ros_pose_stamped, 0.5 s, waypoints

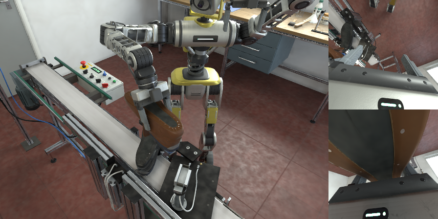R 600 -223 334, 37 25 -89, -56 83 0, 79. L 345 76 548, 0 0 -100, 0 100 0, 110. Camera 1134 -218 842, -76 2 -65, 2 100 1
right_pose: {position: {x: 0.6002, y: -0.2232, z: 0.3340}, orientation: {x: -0.284, y: 0.931, z: 0.069, w: 0.220}}
right_gripper: {position: 0.0791}
left_pose: {position: {x: 0.3446, y: 0.0763, z: 0.5483}, orientation: {x: 0.000, y: -1.000, z: -0.001, w: 0.001}}
left_gripper: {position: 0.1100}

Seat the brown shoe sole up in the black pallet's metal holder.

right_pose: {position: {x: 0.6664, y: -0.1580, z: 0.3396}, orientation: {x: 0.001, y: 0.971, z: -0.001, w: 0.240}}
right_gripper: {position: 0.0691}
left_pose: {position: {x: 0.3429, y: 0.0770, z: 0.5490}, orientation: {x: 0.000, y: -1.000, z: 0.000, w: 0.000}}
